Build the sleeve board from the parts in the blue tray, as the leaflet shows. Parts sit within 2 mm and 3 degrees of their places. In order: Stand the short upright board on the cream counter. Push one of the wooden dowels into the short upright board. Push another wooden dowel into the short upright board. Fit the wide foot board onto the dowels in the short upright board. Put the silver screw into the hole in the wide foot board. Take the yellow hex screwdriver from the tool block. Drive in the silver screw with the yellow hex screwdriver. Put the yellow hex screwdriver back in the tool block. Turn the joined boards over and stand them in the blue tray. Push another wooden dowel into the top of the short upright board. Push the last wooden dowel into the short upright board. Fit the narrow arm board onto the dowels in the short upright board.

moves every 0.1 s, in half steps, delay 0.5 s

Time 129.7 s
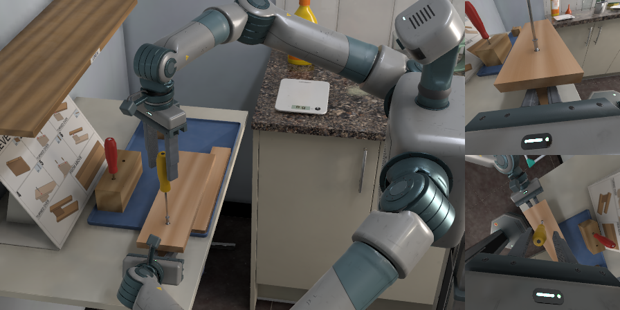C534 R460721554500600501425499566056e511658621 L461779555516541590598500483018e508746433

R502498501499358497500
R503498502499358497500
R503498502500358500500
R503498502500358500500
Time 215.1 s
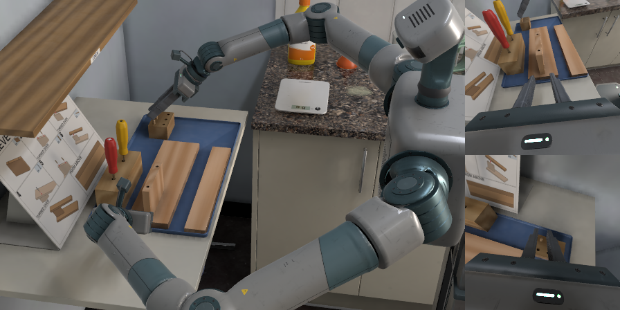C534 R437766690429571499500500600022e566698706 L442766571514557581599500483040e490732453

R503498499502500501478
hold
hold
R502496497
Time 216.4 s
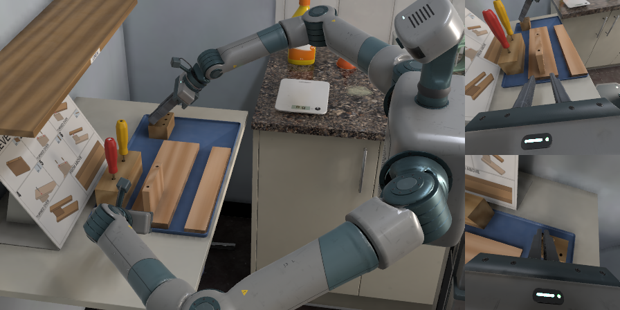C534 R437770690429571501500499600006e565700705 L442767571514557581599500483040e490732453

R507436386500492500500e471468485
R509452375500490500500e468476483
R510468369498490499500
R510482364498490499500
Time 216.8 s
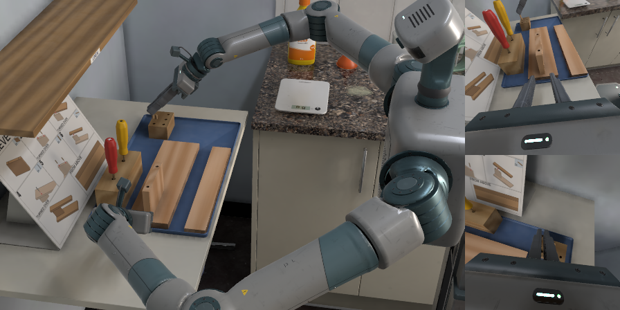C534 R437759685429571500499499600006e567696706 L442766571514557581599500483040e490732453

R511490360500490500500
R510496357500490500500e442500468
R510496357500488500500e438498463
R510498357500488500500e431494455
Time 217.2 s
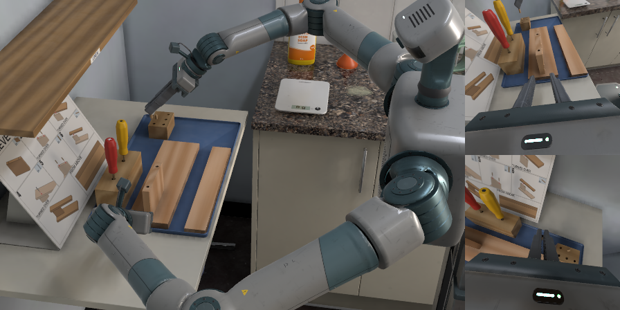C534 R438749667429571496494499600006e564691704 L442767571514557581599500483040e490732453

R510496357500488500500e431494452
R510494357500488500500e430496449
R511492360498490499500e427496443
R511490360498490499500e425498437
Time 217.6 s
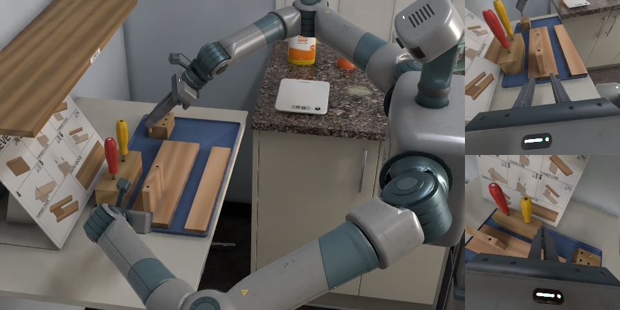C534 R439748647430571493490500599006e556690700 L442766571514557581599500483040e490732453

R510488362499490502500e428494434
R509494371500490500500
R508502384500490500500
R508512407500492500500
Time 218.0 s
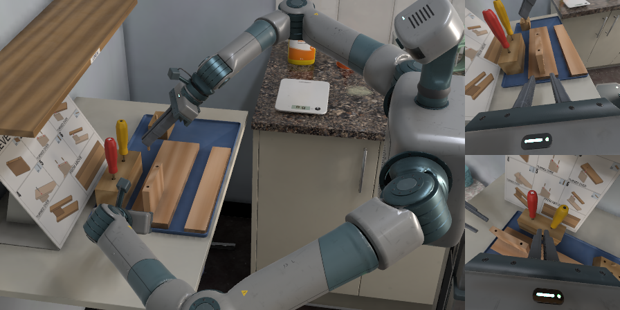C534 R441747621431571488482500598006e546689693 L442766571514557581599500483040e490732453

R509518433
R506514462
R504508481
hold
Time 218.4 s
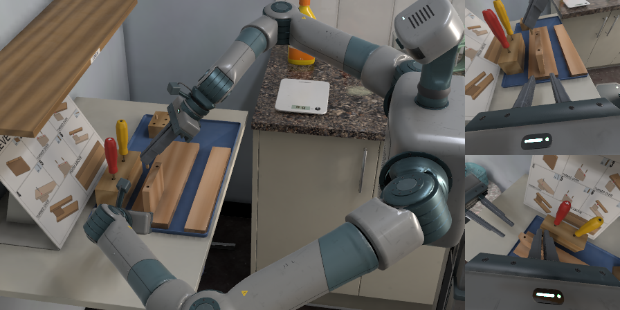C534 R442746599431571484477500597006e534687683 L442767571514557581599500483040e490732453

hold
hold
hold
hold
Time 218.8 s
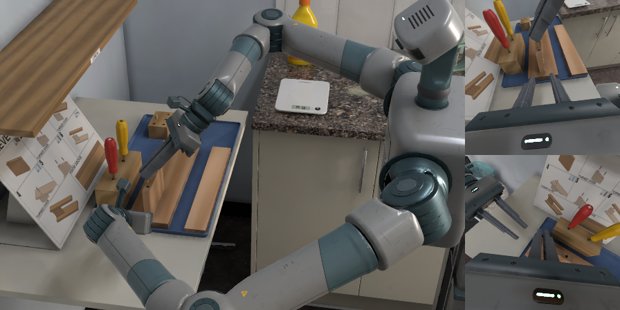C534 R443749588432571482475500597006e528690676 L442766570514557581599500483040e490732453

R503498502
R502498504
hold
hold
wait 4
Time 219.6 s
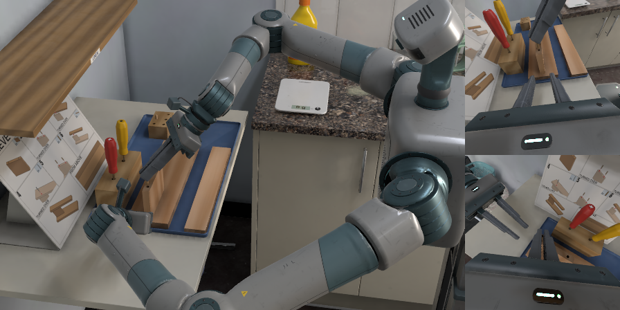C534 R443749588432571482474500597006e527690675 L442766570514557581599500483040e490732453

R504502500499500502500
R504506500497500501500
R504510500496500502500
R502512501
R502514501
R503512499
R503510499
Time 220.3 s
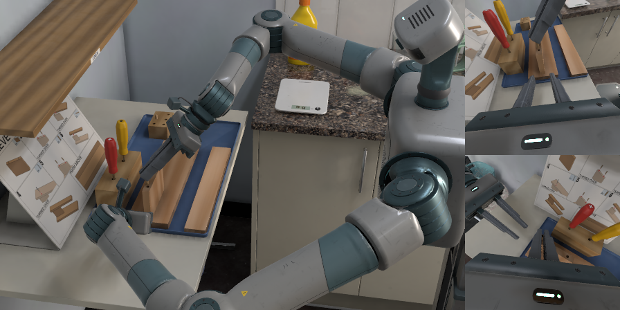C534 R443750588432571482474500597006e527690675 L442766570514557581599500483040e490732453

R503508499e498502499
hold
hold
hold
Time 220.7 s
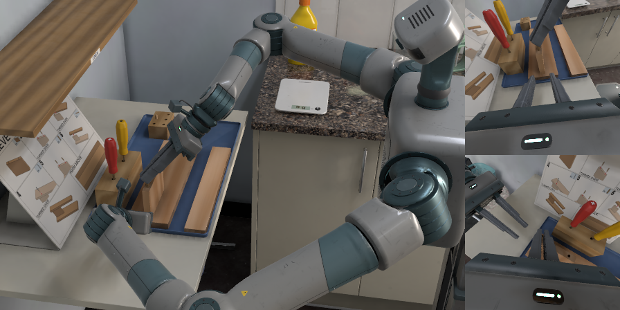C534 R443752588431570481474501597006e528693676 L442766570514557581599500483040e490732453

hold
R503504499498500499510
R503504499498500499509
hold
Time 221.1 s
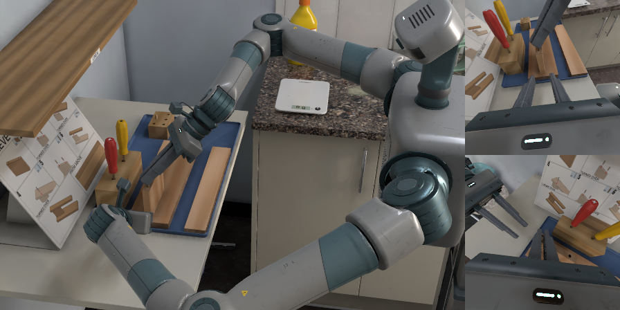C534 R443753588431570481474501597006e528693676 L442766570514557581599500483040e490732453

R502498501500500500500
R503492502
R503482502503500499500
R504472500
R503466499503500499500
